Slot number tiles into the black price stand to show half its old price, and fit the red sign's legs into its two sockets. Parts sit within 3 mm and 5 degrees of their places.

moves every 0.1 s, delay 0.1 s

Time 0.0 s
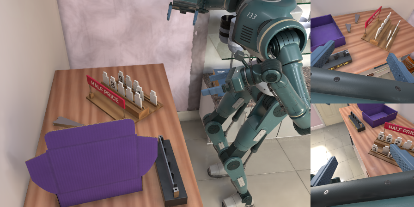C538 R532650598480543412402486516110e572669701 L547657478415545526536514592110e642691468

hold
B505498500
B516494500
B532489500
B544485501
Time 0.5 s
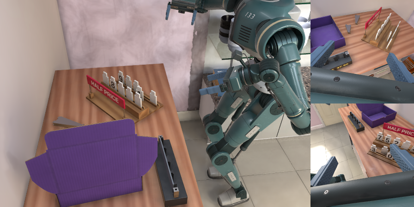C538 R526650599480543412402486516110e566669702 L542657479414544526536514592110e635691470

B551482501
B550482500
B543485500
B530490500
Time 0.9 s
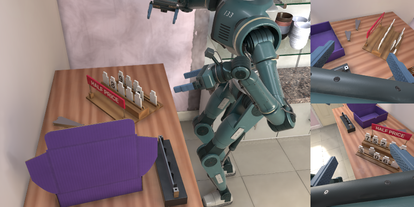C538 R504650603480543412402486515110e544669706 L520657483415545526536514592110e614691474

B514495500
hold
hold
hold
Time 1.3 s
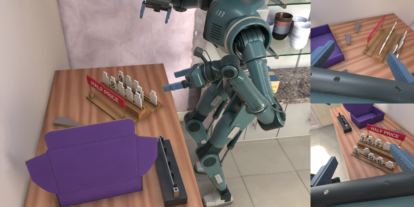C538 R501650604480543412402486515110e541669707 L517657484414545526536514592110e611691474

hold
hold
hold
L493503508500500500460
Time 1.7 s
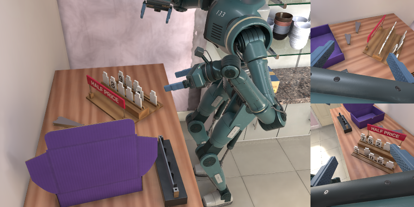C538 R501650604480543412402486515110e541669707 L517657484414545526536514592110e611691474

L485507517499501499460
L474512529498503495460
L468516537497505492460
L469516536497505492460
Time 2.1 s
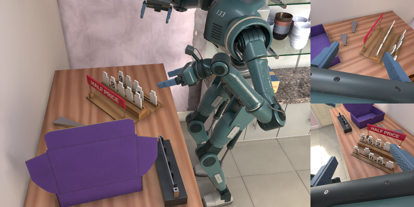C538 R501650604480543412402486515110e541669707 L507662495419551528540514591083e606684468

L475514530497505493460
L479512527497505493460e482456476
L480511526498505493460e477458480
L480511524498504493464e469476490
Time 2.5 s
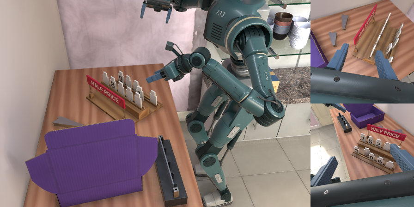C538 R501650604480543412402486516110e541669707 L497667506426560531547513587047e597668459

L479510523498504494500e458505503
L479510523497504494500e451524514
L479511525497504494500e450526519
L472514533496505492500e441519525
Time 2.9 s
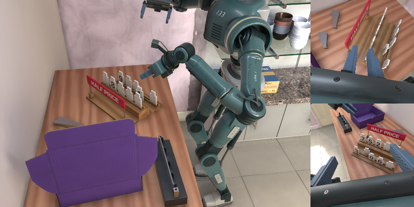C538 R501650604480543412402486516110e541669707 L489672516434568533553511584020e579674463

L464518543495507489500
L459520549494508487500
L459521549494508487500
L460521548495508488500
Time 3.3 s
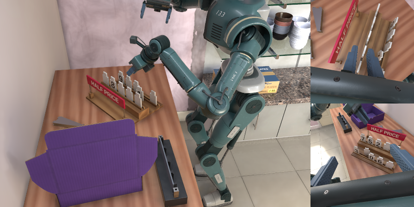C538 R501650604480543412402486516110e541669707 L473681535451580533563507577020e550676479

L459521548495508488500
L460521546496506489500
L463520542497505492500
L473521529498503496500
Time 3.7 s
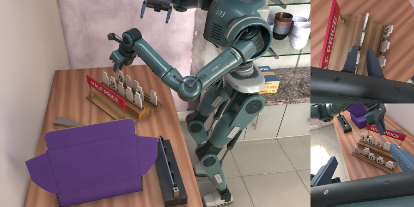C538 R501650604480543412402486516110e541669707 L457689554468589532571500570020e531671500

L485521515
L494514505
L498506501
hold
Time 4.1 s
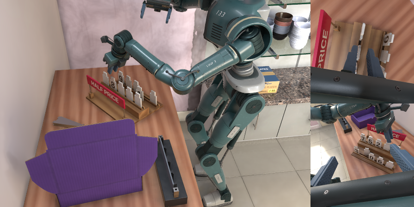C538 R501650604480543412402486515110e541669707 L453695559469590532572500569020e529671504

hold
hold
hold
L500505498501499499500
L499511496501498499500
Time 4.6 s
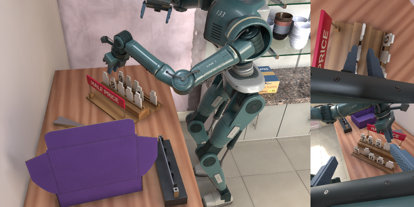C538 R501650604480543412402486515110e541669707 L453696558469589532572500570020e529672504

L499519497
L500523499
L500521500e505512503
L500516500
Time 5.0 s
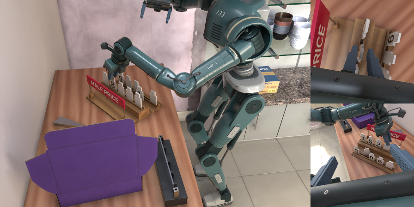C538 R501650604480543412402486515110e541669707 L452704557469590532571499571020e531676504

hold
L500503500
hold
hold
L500500500501500499480
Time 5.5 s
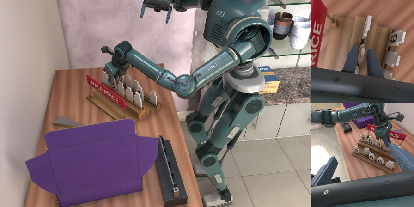C538 R501650604480543412402486515110e541669707 L452706557469589532571499571020e532677505

hold
L500499500500500500500
hold
L500500500
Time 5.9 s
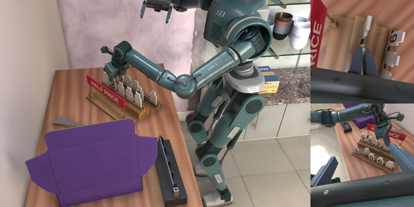C538 R501650604480543412402486515110e541669707 L452706557469589532571499571005e532677505

hold
L500495499
L500484499
L501468498500499500500
L502453495500497500500
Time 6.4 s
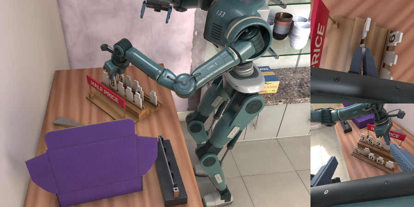C538 R501650604480543412402486515110e541669707 L452700557469589532570498571005e531674504

L507450483500490500500
L515457465500478500500
L521471452500468500500e516499470
L524482446500463500500e520505471
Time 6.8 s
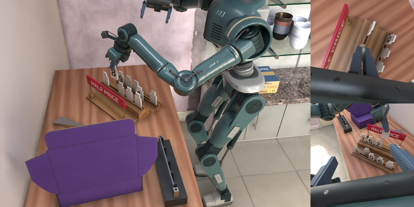C538 R501650604480543412402486515110e541669707 L458682544461589522548499588005e533669495

L525491444501461500500
L526495442500461500500e524497467
L527499441500461499500e526485462
L528501441500461499500e528477461
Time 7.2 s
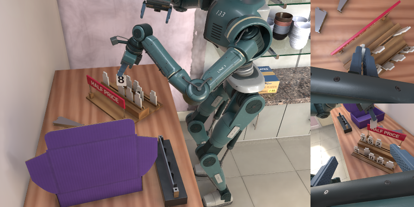C538 R501650604480543412402486515110e541669707 L468679521455589498494499600005e543668481

L529501442500461500500e529474464
L530501443500461500500e529476469
L530501443501460499500e527479475
L530501443501461499500e525480480
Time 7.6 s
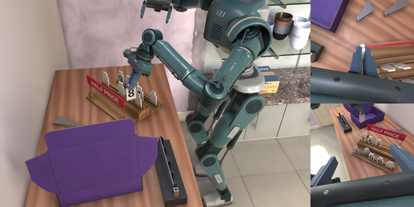C538 R501650604480543412402486515110e541669707 L481679497463589475442499581005e555658468

L531500443500461500500e527479481
L531500445500461500500e524482485
L531500445500461500500e524485487
L531501445500461499500e520486490
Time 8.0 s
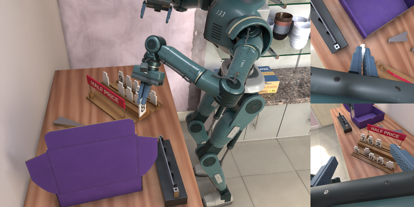C538 R501650604480543412402486515110e541669707 L494679473483590459407499537005e565651461

L532500445500462499500
L533500445500463500500
L532502445500471500500
L532505443499482500500
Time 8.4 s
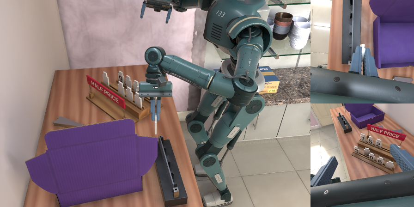C538 R501650604480543412402486515110e541669707 L507679450506590456401500487005e574648457

L529514447500492500500
L523527456
L515534471
L506532487
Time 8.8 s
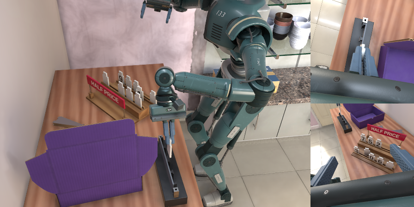C538 R501650604480543412402486515110e541669707 L517689431509590457402500479005e586647455

L501522498
L500511501
hold
hold
